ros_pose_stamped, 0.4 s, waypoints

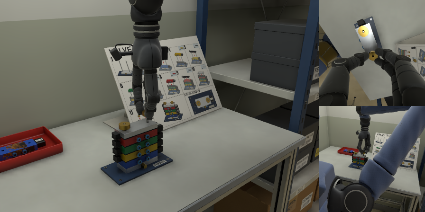R 628 -175 154, 0 0 -100, 83 -56 0, 14, tips 0 -19 176, 15 17 178, -15 18 178. Base. Camera 152 331 427, 61 -71 -36, -76 -65 0
pose: {position: {x: 0.6283, y: -0.1753, z: 0.1539}, orientation: {x: -0.883, y: -0.469, z: -0.002, w: 0.000}}
gripper: {position: 0.0141}
thumb: {thumb_x: 0.0000, thumb_y: -0.0188, thumb_z: 0.1763}
index: {index_x: 0.0152, index_y: 0.0172, index_z: 0.1781}
middle: {middle_x: -0.0152, middle_y: 0.0184, middle_z: 0.1779}
base: {forward: 0.0000, left: 0.0000, turn_left: 0.000}

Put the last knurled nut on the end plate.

pose: {position: {x: 0.6281, y: -0.1751, z: 0.1486}, orientation: {x: -0.883, y: -0.469, z: -0.004, w: 0.001}}
gripper: {position: 0.0005}
thumb: {thumb_x: 0.0000, thumb_y: -0.0055, thumb_z: 0.1711}
index: {index_x: 0.0152, index_y: 0.0068, index_z: 0.1743}
middle: {middle_x: -0.0152, middle_y: 0.0080, middle_z: 0.1741}
base: {forward: 0.0000, left: 0.0000, turn_left: 0.001}
